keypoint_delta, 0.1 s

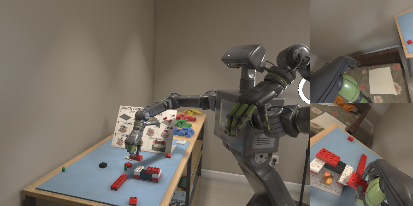R -87 506 1217, 0 100 1, -39 1 -92, 7, tips 18 31 107, 18 62 108, 6 44 67, -10 41 59, -21 40 54. L 261 182 647, 0 100 0, 97 0 23, 96, tips 15 12 123, 21 -106 124, 4 -106 125, -13 -107 122, -28 -104 102. Base. Camera 1410, 1 18 98, 100 -3 0

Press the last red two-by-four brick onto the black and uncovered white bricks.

R520500457495500497504500504t500502499i500497499m500500500r500500500l500500500 L500500500500500500500500500 B500500500
